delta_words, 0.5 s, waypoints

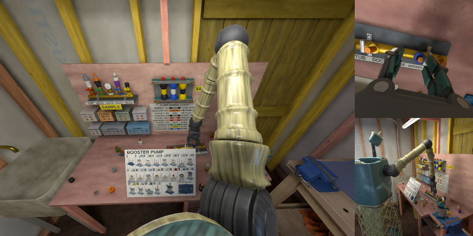R 124 721 666, 0 99 11, 100 0 3, 56. Base. Head -49 35. Camera 823, 0 58 81, 100 0 0

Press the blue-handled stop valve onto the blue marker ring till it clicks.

R left 198 up 24 near 16 tipnear 2 ccw 11 tipright 1 B500500500 E500500
